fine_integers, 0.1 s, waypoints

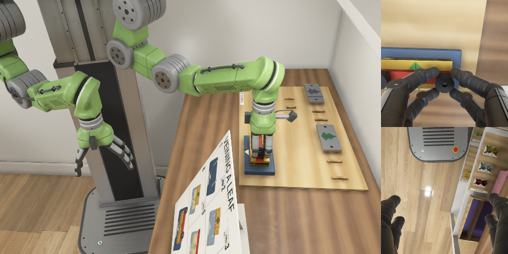R 316 38 92, 0 0 -100, 0 100 0, 126, tips 18 -74 147, 18 74 147, -18 74 147, -18 -74 147. L 330 494 81, 0 0 -100, 97 -23 0, 16, tips 19 16 146, 18 -16 147, -18 -15 147, -18 16 147. Base. Camera 1057 242 755, -79 6 -61, 12 99 -7
31589,3813,9174,-3,-31397,29,12610,1842,-7382,14668,1842,7364,14674,-1842,7364,14674,-1842,-7364,14674,33036,49421,8074,-24599,-19484,-18,1579,1865,1589,14647,1842,-1590,14677,-1842,-1545,14675,-1842,1607,14652,0,0,0

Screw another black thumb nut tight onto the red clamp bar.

31555,3764,9178,-3,-31409,10,12610,1842,-7381,14669,1842,7362,14674,-1842,7362,14675,-1842,-7362,14675,33051,49410,8028,-24998,-18974,15,564,1865,1106,14646,1842,-1018,14679,-1842,-1086,14674,-1842,1122,14652,-6,14,-3
